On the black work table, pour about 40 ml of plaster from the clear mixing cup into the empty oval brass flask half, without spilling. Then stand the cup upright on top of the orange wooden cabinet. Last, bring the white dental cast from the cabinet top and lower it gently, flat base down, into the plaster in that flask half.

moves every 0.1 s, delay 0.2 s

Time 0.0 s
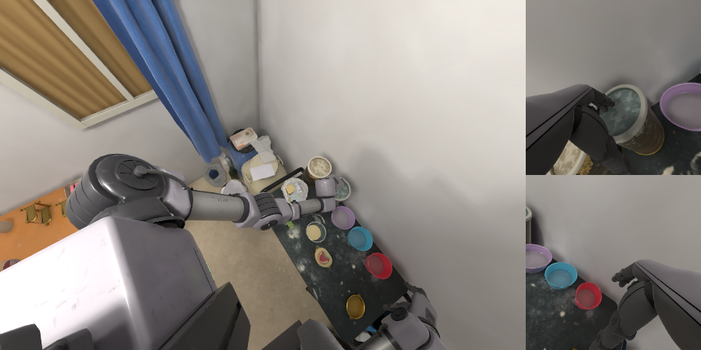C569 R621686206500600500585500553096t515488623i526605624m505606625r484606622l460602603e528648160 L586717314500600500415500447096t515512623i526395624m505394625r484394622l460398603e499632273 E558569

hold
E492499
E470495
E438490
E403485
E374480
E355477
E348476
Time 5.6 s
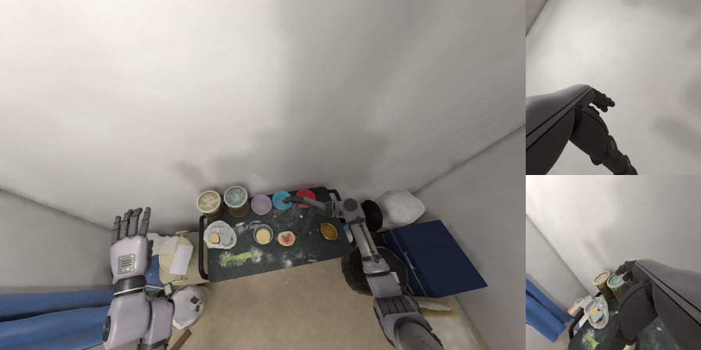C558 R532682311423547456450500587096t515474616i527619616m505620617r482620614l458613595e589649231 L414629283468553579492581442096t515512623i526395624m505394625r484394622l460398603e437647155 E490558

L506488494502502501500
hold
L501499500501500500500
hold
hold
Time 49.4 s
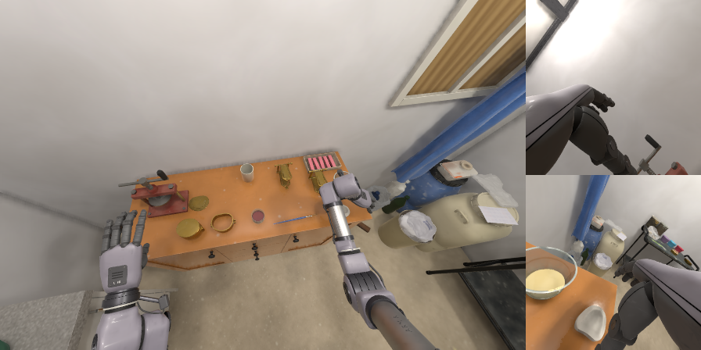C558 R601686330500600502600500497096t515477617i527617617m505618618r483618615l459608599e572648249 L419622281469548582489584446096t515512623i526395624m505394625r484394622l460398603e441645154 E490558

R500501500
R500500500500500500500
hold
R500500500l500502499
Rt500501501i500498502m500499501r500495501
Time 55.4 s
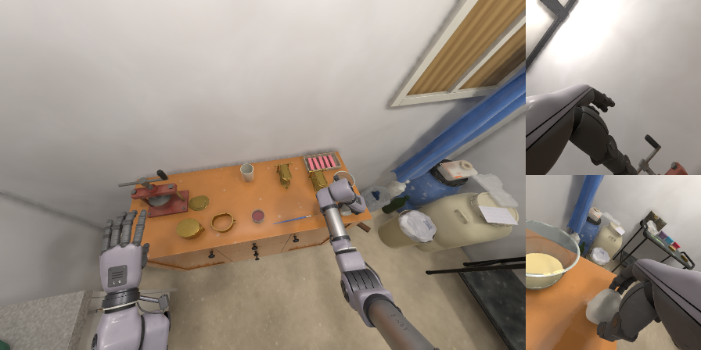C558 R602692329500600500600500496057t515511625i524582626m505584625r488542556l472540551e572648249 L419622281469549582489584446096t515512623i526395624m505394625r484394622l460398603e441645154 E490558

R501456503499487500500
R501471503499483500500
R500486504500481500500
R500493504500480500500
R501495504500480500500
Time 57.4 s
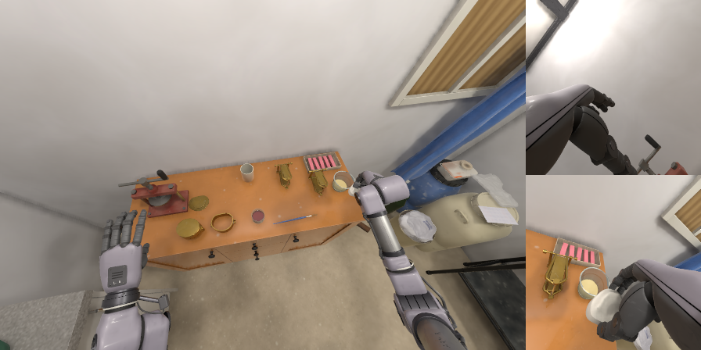C558 R603665338500600502531498595057t515511625i524582626m505584625r488542556l472540551e605641235 L419622281470549582489584446096t515512623i526395624m505394625r484394622l460398603e441645154 E490558

R500495503508482500500
R501495502509483500500
R501495502510484500500
R501496502510485500500
R501496502508486500500
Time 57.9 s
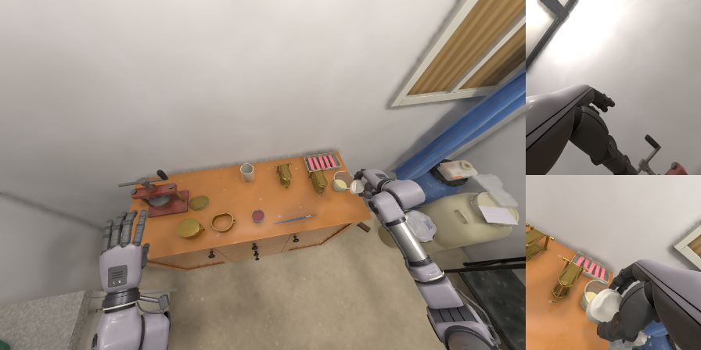C558 R603662339499599515499485599057t515511625i524582626m505584625r488542556l472540551e619632229 L419622281470549582489584446096t515512623i526395624m505394625r484394622l460398603e441645154 E490558

R501497501506489500500
R501498501504493500500
hold
R500500500501499500500
hold
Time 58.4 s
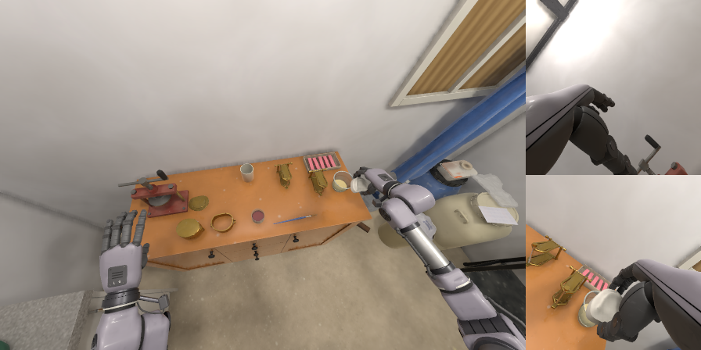C558 R603661340496597524483476595057t515511625i524582626m505584625r488542556l472540551e626626225 L419622281470549582489584446096t515512623i526395624m505394625r484394622l460398603e441645154 E490558

hold
hold
B500498498
B500493496
B500488493
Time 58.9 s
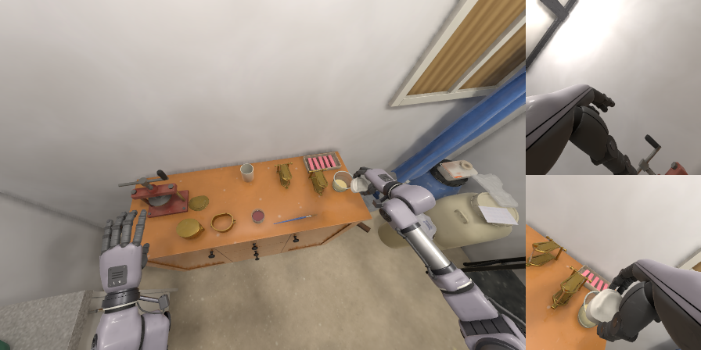C558 R604661340496597525483475595057t515511625i524582626m505584625r488542556l472540551e626626225 L419622281470549582489584446096t515512623i526395624m505394625r484394622l460398603e441645154 E490558

B500482489
B500477486
B500472483
B500468480
B499463477
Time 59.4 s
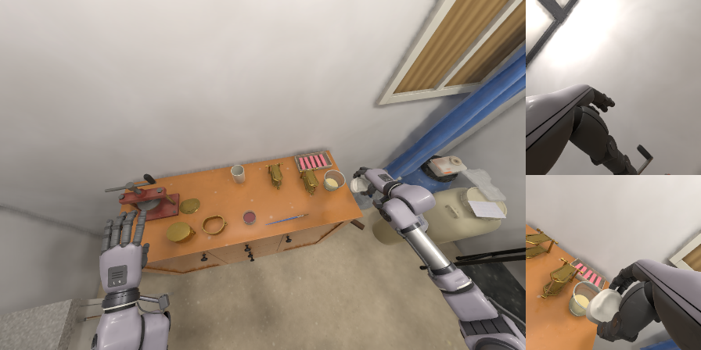C558 R606660340497597525484475595057t515511625i524582626m505584625r488542556l472540551e628624225 L421621283470549582489584446096t515512623i526395624m505394625r484394622l460398603e442643155 E490558

B499458474
B499455471
B499450468
B499446466
B499443465
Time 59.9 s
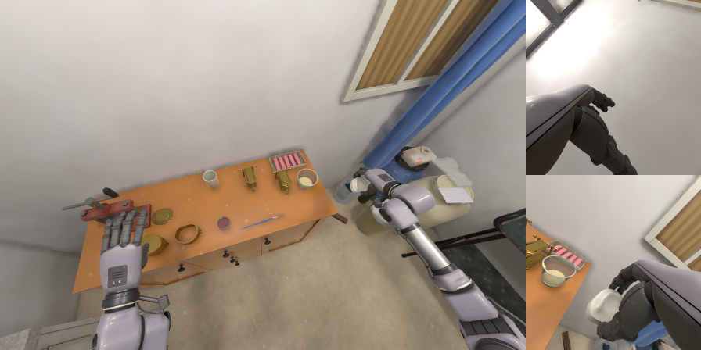C558 R608659339497597525486475596057t515511625i524582626m505584625r488542556l472540551e628623223 L422620286472549583487584447096t515512623i526395624m505394625r484394622l460398603e440643158 E490558

B498439462
B498436460
R502499500 B498434458
B498430456
B498428455
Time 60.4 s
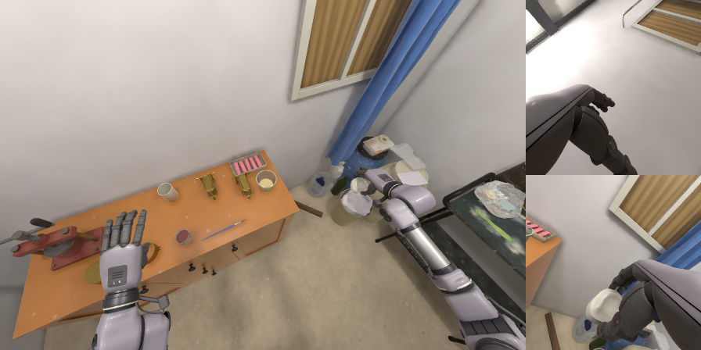C558 R616662334497597525486475596057t515511625i524582626m505584625r488542556l472540551e635627219 L430623281472549583488584447096t515512623i526395624m505394625r484394622l460398603e447646153 E490558

B497425453
B497425453
B497424453
B497421451
B497421450
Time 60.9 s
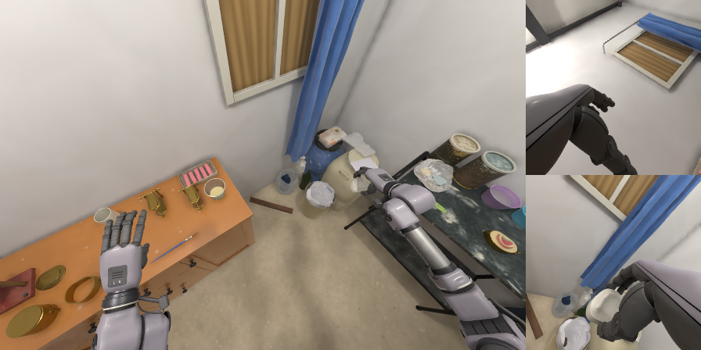C558 R613662336497597525487475596057t515511625i524582626m505584625r488542556l472540551e631626220 L427622286473549583487584447096t515512623i526395624m505394625r484394622l460398603e442645158 E490558

B497422451
B497421451
B497421451
B497421450
B498424452
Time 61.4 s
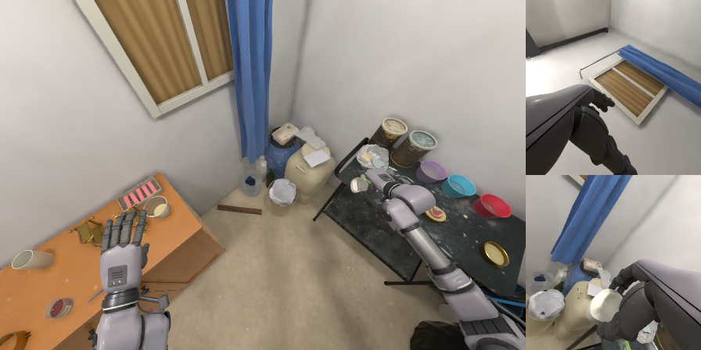C558 R619661335497597525487475596057t515511625i524582626m505584625r488542556l472540551e637626219 L432622284473549583487584447096t515512623i526395624m505394625r484394622l460398603e449645156 E490558

B498426454
B497427454
B497429455
B498430456
B498433458
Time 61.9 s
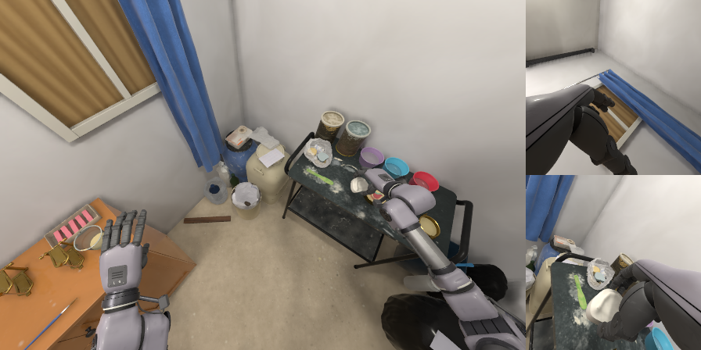C558 R615662337497597525485475596057t515511625i524582626m505584625r488542556l472540551e635627222 L429624284472549583488584447096t515512623i526395624m505394625r484394622l460398603e447647156 E490558

Rt500514498r500501500l500501499 B498437461
B498440463
B499444465
B499448467
B499451469
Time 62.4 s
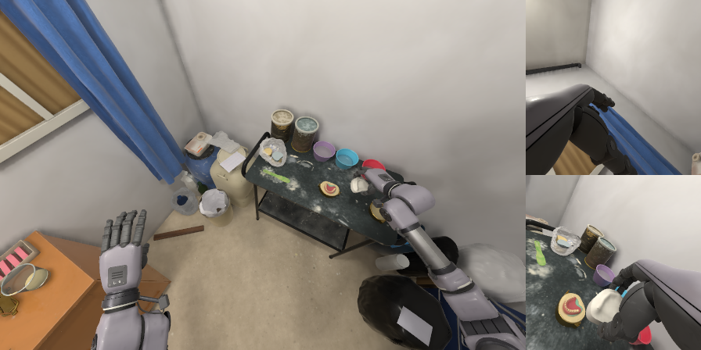C558 R612661335497597525487475596057t514511624i524582626m505584625r488543556l472540551e630625219 L425622284473549583487584447096t515512623i526395624m505394625r484394622l460398603e441645156 E490558

B499455472
B500460475
B500465478
B500469481
B500474484
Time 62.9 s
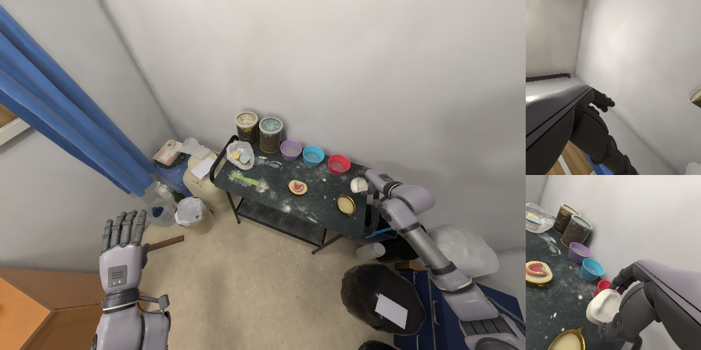C558 R608663338497597525485475596057t514511624i524582626m505584625r488543556l472540551e628627223 L422624283471549582488584447096t515512623i526395624m505394625r484394622l460398603e441647155 E490558

Rt502515499 B500479487
B500485490
B500490493
B500495497
hold
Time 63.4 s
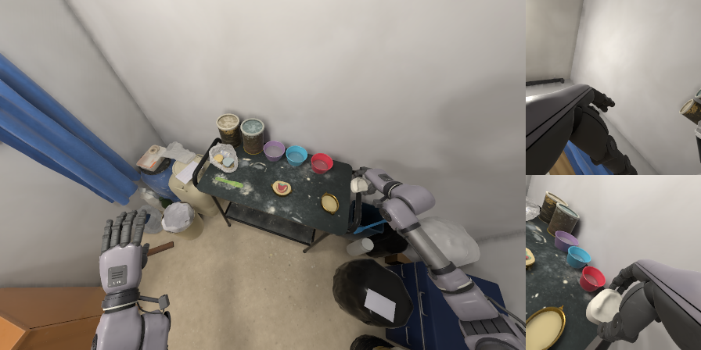C558 R603660340496597525483475595056t515511624i524582626m505584625r488543556l472540551e625625225 L419622282470549582489584446096t515512623i526395624m505394625r484394622l460398603e439644155 E490558

hold
hold
hold
R498507502
R494517504500499500500
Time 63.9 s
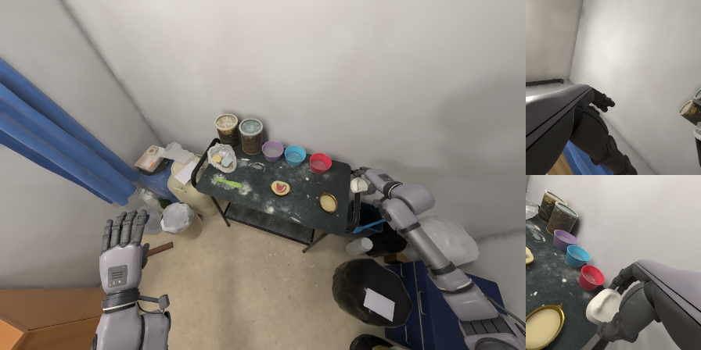C558 R602660338496597525482475595056t515511624i524582626m505584625r488543556l472540551e625625223 L418621279469549582490584446096t515512623i526395624m505394625r484394622l460398603e440644151 E490558

R490529506500498500500
R488537508500497499500
R487540509500497499500
R487538509501497500500
R490528506501498500500
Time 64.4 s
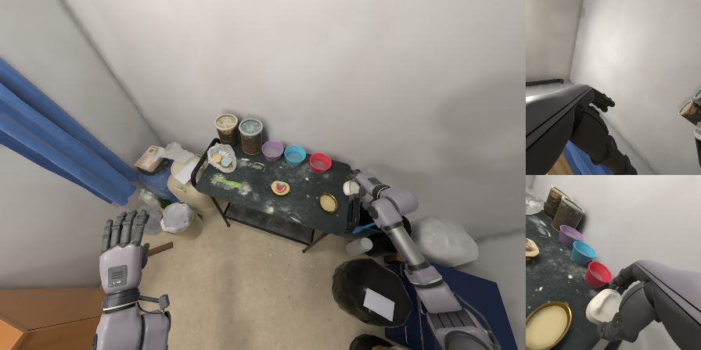C558 R597675341496597524479475595056t515511624i524582626m505584625r488543556l472540551e611637226 L418621279469549582490584446096t515512623i526395624m505394625r484394622l460398603e440644151 E490558

R494520504
R497509502500499499500
R499504501
hold
hold
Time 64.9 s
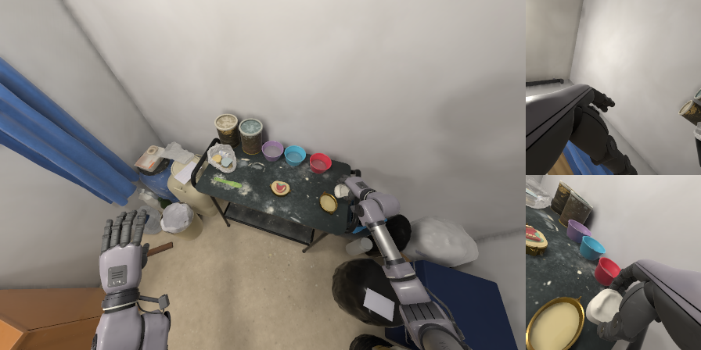C558 R594684343496597525476475594056t515511624i524582626m505584625r488543556l472540551e603642228 L418621279469549582490584446096t515512623i526395624m505394625r484394622l460398603e440644151 E490558

R495501497500501501500
R488504494500502501500
R480509489500503501500
R476513487499503501500
R478518488499503501500
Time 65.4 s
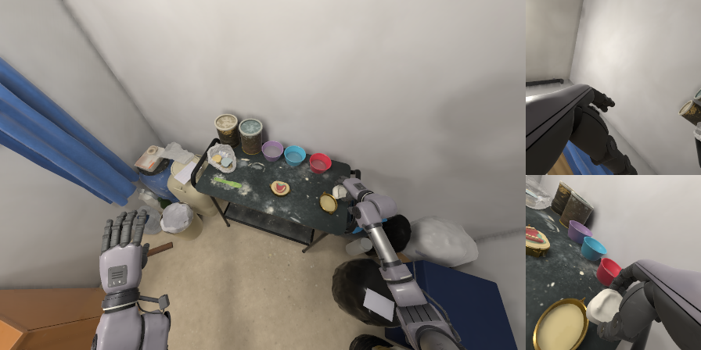C558 R590686341495597525478475594056t515511624i524582626m505584625r488543556l472540551e599644225 L418621279469549582490584446096t515512623i526395624m505394625r484394622l460398603e440644151 E490558

R482521491
R490519495500501500500
R497514498
R501508500
hold
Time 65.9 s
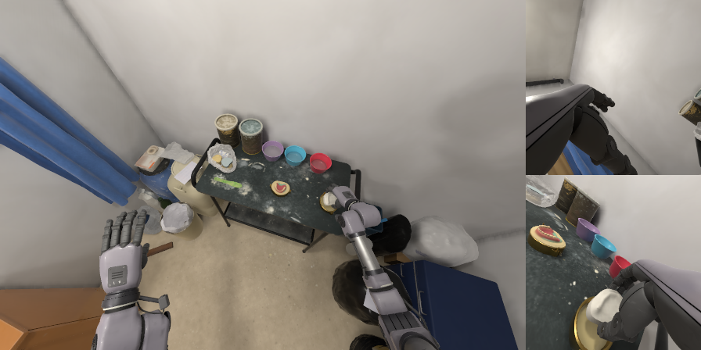C558 R582695337496597524482475595056t515511624i524582626m505584625r488543556l472540551e590649222 L418621279469549582490584446096t515512623i526395624m505394625r484394622l460398603e440644151 E490558

R500500500
hold
R500498500
R500492500
R500484500t503514499
